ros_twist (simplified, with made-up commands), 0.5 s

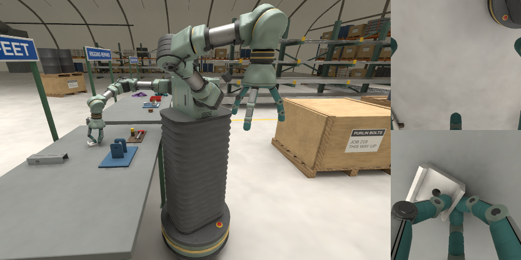R 564 -287 27, 12 0 -99, -99 -1 -12, 3, tips 0 -15 147, 6 4 146, -6 4 146. L 165 588 358, 0 0 -100, 0 -100 0, 142, tips 0 82 147, 71 -41 147, -71 -41 147. Base. Camera 577 931 516, -49 -79 -37, -85 52 1

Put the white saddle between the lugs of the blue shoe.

right_twist: {linear: {x: -0.009, y: 0.021, z: 0.065}, angular: {x: 0.01, y: -0.01, z: -0.11}}
right_gripper: {position: 0.013}
right_thumb: {thumb_x: 0.000, thumb_y: 0.010, thumb_z: -0.007}
right_index: {index_x: -0.011, index_y: -0.007, index_z: -0.012}
right_middle: {middle_x: 0.011, middle_y: -0.007, middle_z: -0.011}
left_twist: {linear: {x: 0.000, y: 0.000, z: 0.000}, angular: {x: 0.00, y: 0.00, z: 0.00}}
left_gripper: {position: 0.142}
left_thumb: {thumb_x: 0.000, thumb_y: 0.000, thumb_z: 0.000}
left_index: {index_x: 0.000, index_y: 0.000, index_z: 0.000}
left_middle: {middle_x: 0.000, middle_y: 0.000, middle_z: 0.000}
cmd_vel: {linear: {x: 0.000, y: 0.000}, angular: {z: 0.000}}
